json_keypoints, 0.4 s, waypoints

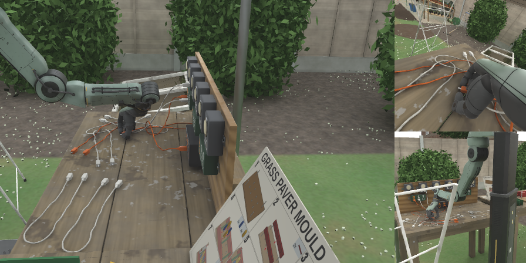R 549 -90 2, -25 7 -97, 21 98 2, 11, tips 23 35 128, 23 78 130, 8 52 90, -14 49 79. Base. Camera -85 -1376 613, 58 72 -38, 79 -62 3
{"arm": {"points": [579.2, -99.0, 117.5, 546.1, -105.6, 1.3, 552.4, -75.3, 1.9], "thumb": [22.6, 34.9, 128.3], "index": [23.3, 77.7, 130.2], "middle": [8.2, 52.1, 89.6], "ring": [-13.6, 48.5, 79.4]}, "base": [0.0, 0.0, 0.000]}

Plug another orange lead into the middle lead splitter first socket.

{"arm": {"points": [600.0, -101.4, 119.8, 567.1, -108.2, 3.5, 573.5, -77.7, 4.1], "thumb": [22.6, 34.8, 128.3], "index": [23.4, 77.5, 130.6], "middle": [8.2, 51.8, 89.4], "ring": [-13.6, 48.5, 79.5]}, "base": [0.3, 0.0, 0.000]}
